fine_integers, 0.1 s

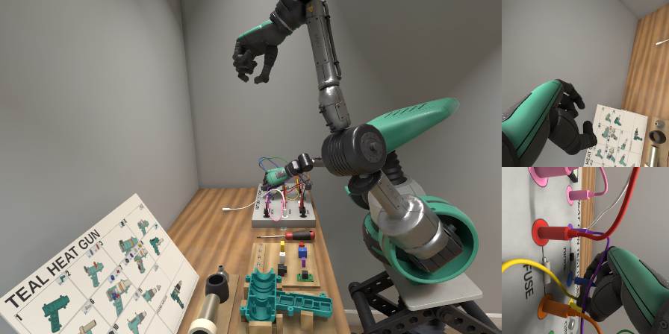R 474 -441 61, 44 -58 -68, 83 56 6, 1, tips 17 35 106, 18 57 108, 6 45 63, -10 43 56, -22 42 51. L 480 134 533, 34 20 -92, -72 68 -12, 13, tips 17 -27 107, 17 -66 107, 6 -44 75, -10 -40 66, -21 -39 59. Base. Camera 412 848 536, 10 -96 -27, -99 -9 -5
47391,-44147,6105,11344,20663,-4168,119,1693,3482,10615,1838,5698,10822,649,4505,6309,-983,4292,5646,-2189,4207,5117,47961,13398,53345,-11173,25005,577,1267,1740,-2730,10667,1734,-6639,10744,639,-4355,7453,-976,-4002,6607,-2135,-3895,5943,0,0,0

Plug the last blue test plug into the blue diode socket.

47438,-44047,6016,11331,20658,-4179,0,2094,5839,8963,2388,3450,9072,647,4464,6381,-990,4300,5673,-2132,4181,5180,47954,13380,53373,-11170,25004,578,1251,1739,-2692,10681,1727,-6685,10736,564,-4329,7479,-977,-4007,6567,-2088,-3912,5913,2,0,0
